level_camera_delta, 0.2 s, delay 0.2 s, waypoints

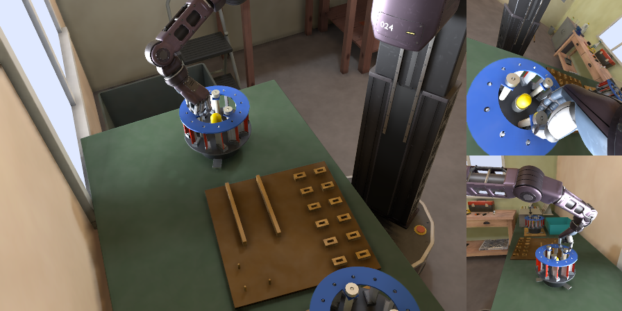R -171 823 948, -13 99 5, 93 14 -33, 18, tips 13 22 104, 20 53 105, 5 53 106, -8 34 53, -18 33 48. Base. Camera 1853, -6 73 68, 100 9 0

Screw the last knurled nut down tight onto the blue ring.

R500500500501538500485t501512497i499496499m500494497r500500498l501500498 B500500500
